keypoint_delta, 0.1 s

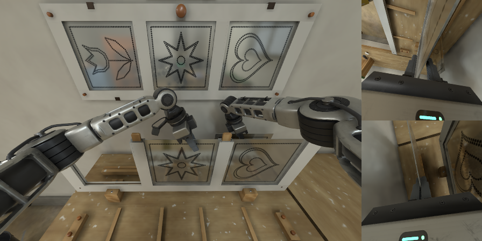R 305 395 468, 48 88 0, 1 0 -100, 2. L 51 314 337, 48 88 0, 0 0 100, 26. Base. Head 0 32. Camera 1380, 0 52 85, 100 0 0

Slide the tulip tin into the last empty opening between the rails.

R493468501497502495496502504 L482468500500500500500500500 B500500500 E500500
